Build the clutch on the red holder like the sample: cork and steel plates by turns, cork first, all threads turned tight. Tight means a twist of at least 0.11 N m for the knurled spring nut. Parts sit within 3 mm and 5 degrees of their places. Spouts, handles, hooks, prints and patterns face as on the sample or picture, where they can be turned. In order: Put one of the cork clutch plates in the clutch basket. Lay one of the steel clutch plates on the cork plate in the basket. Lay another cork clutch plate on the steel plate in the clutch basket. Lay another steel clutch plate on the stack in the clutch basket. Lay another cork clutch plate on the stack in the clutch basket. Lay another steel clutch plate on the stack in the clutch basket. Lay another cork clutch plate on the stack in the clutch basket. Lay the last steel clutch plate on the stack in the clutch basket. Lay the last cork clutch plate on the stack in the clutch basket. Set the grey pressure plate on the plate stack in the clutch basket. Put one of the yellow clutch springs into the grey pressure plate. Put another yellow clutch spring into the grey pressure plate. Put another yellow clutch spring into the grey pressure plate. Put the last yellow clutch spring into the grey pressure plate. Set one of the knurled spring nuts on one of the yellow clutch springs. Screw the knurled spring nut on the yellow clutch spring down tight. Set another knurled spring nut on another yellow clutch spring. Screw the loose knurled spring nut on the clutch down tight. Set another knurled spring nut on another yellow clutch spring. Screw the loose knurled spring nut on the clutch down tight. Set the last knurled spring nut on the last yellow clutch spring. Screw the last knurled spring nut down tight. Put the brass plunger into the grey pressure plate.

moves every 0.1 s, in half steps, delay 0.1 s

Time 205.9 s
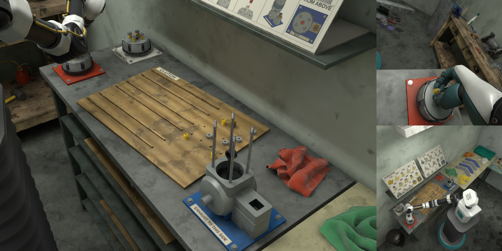C538 R393667574500600501400500506013t515533624i524561625m506561624r490543556l478542551e415618497

Rt500498500m500502501r500499504l500499503
Ri500502500r500498506l501498505
Rr500498505l500499504
Rr500499504
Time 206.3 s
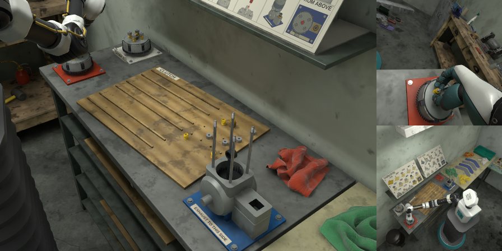C538 R393667574500600501400500506017t514531624i524563625m506563625r490541562l478540556e415618497

hold
R500486498r500500502l501500502
R500476498
R498464498
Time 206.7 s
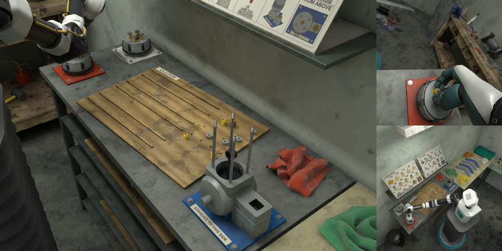C538 R393666574500600501400500506017t514531624i524563625m506563625r490541565l479539559e415618497

R498460496
R500464496
R500474496
R498486496
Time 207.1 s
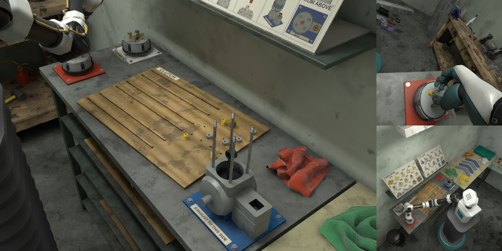C538 R393660574500600501400500506017t514531624i524563625m506563625r490541566l479539560e417617497

hold
hold
hold
R506496501500514500500t501498500i500502500m500502500
R514496505500528500500
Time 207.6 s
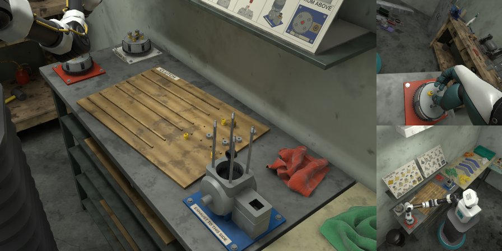C538 R393659574500600501400500506017t514531624i524563625m506563625r490541566l479539560e417617497

R523496508500536500500
R523496508500538500500t500499500
R521496510500540500500
R521496510500540500500
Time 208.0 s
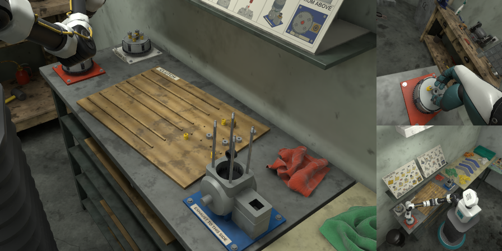C538 R397659576500600500404500529021t515529624i524565625m506565625r490541566l479539560e422619493

R519496510500540500500
R519496508502538500500
R521496508502538500500
R523496508500538500500
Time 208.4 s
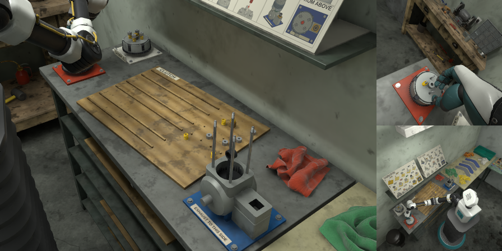C538 R401659579500600500416500555021t515529624i524565625m506565625r490541566l479539560e426621489

R521496510500538500500
R519496510502538500500
R515496507502530500500
R510496503500520500500
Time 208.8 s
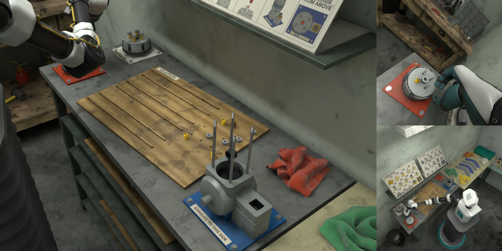C538 R406659582500600500437500578021t515529624i524565625m506565625r490541566l479539560e429624486

R504496502500512500500
hold
hold
hold
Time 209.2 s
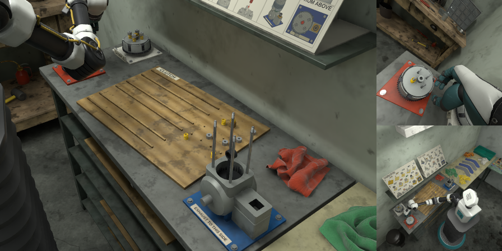C538 R408659582500600500443500582021t515529624i524565625m506565625r490541566l479539560e429624485

B500500497
R500496496 B499498490
R500496496 B498496478
B496494466
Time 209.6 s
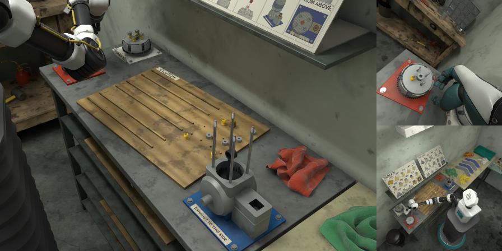C538 R411659581500600500444500583021t515529624i524565625m506565625r490541566l479539560e430624484

B495492454
B494491444
B494490436
B493488430
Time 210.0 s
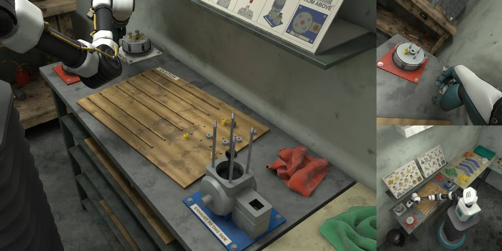C538 R438659572500600500456500590021t515529624i524565625m506565625r490541566l479539560e442624474

B492487423
B491487419
B491487418
B491486418
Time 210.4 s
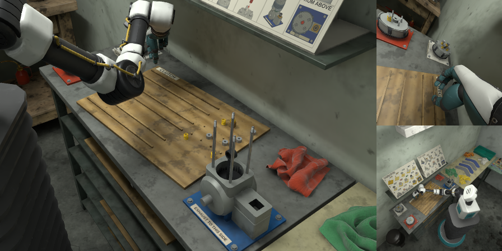C538 R477659549500600500477500597021t515529624i524565625m506565625r490541566l479539560e458624454

B491487421
B492487424
B493488430
B493489436
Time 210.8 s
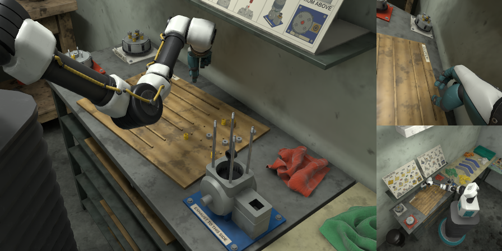C538 R514659514500600500502500600021t515529624i524565625m506565625r490541566l479539560e473624423

B494491445
B495493455
B497495467
B498497478
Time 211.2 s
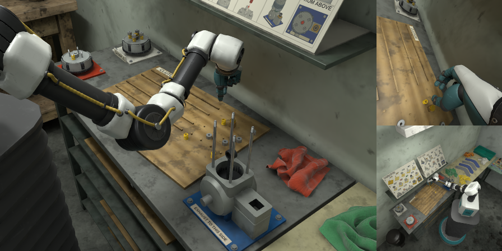C538 R529659492500600500515500599021t515529624i524565625m506565625r490541566l479539560e477624409

hold
hold
hold
hold
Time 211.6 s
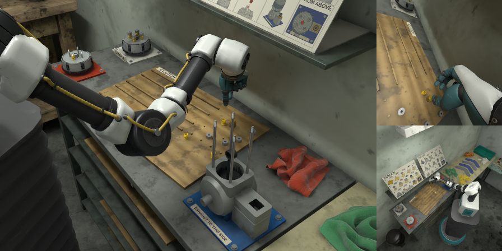C538 R531659488500600500517500598021t515529624i524565625m506565625r490541566l479539560e477624405

hold
hold
R495520506
R494544513500498500500
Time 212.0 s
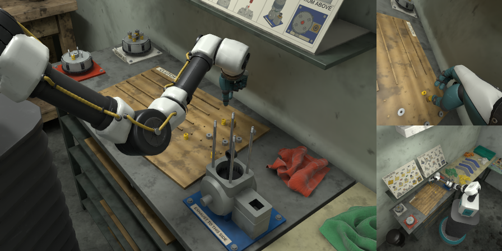C538 R531659488500600500517500598021t515529624i524565625m506565625r490541566l479539560e477624405

R492564516
R494566513
R495564506
R497554500
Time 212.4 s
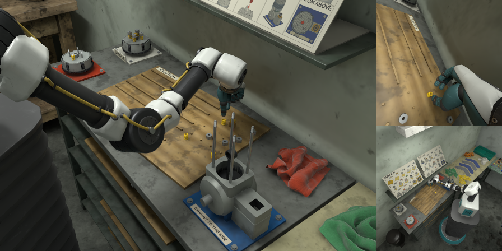C538 R530673492500600500516500599021t515529624i524565625m506565625r490541566l479539560e474626409

R497538497
R497522497
R498508499
hold
